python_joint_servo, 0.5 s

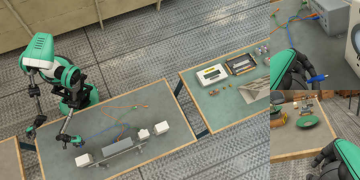R joints 44 -12 -47 78 -32 -96 124, 596 56 166, 67 23 -71, 35 -94 3, 6, tips 15 32 125, 16 62 125, 6 44 74, -10 40 66, -21 39 59. L joints 30 2 10 81 -51 -105 118, 495 440 45, 30 32 -90, 70 -71 -1, 1, tips 17 -34 106, 19 -56 108, 7 -45 64, -10 -43 57, -22 -41 51. Torso joints 323. Base. Camera 509 984 1948, -34 -14 -93, -37 93 -1
right.servo_j([0.772, -0.204, -0.826, 1.359, -0.557, -1.667, 2.156])
right.gripper.move(0.006)
right.move_thumb(0.015, 0.032, 0.125)
right.move_index(0.016, 0.062, 0.125)
right.move_middle(0.006, 0.044, 0.074)
right.move_ring(-0.010, 0.040, 0.066)
right.move_little(-0.021, 0.039, 0.059)
left.servo_j([0.523, 0.026, 0.182, 1.419, -0.882, -1.837, 2.064])
left.gripper.move(0.001)
left.move_thumb(0.017, -0.034, 0.106)
left.move_index(0.019, -0.056, 0.108)
left.move_middle(0.007, -0.045, 0.064)
left.move_ring(-0.010, -0.043, 0.057)
left.move_little(-0.022, -0.041, 0.051)
torso.move(0.323)
base.move(0.000, 0.000, 0.000)

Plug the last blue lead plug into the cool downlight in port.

right.servo_j([0.773, -0.204, -0.826, 1.358, -0.557, -1.667, 2.156])
right.move_index(0.015, 0.062, 0.125)
right.move_middle(0.006, 0.044, 0.073)
left.servo_j([0.534, 0.024, 0.191, 1.397, -0.881, -1.837, 2.080])
left.gripper.move(0.000)
left.move_thumb(0.018, -0.038, 0.105)
left.move_index(0.020, -0.052, 0.106)
left.move_ring(-0.010, -0.043, 0.056)
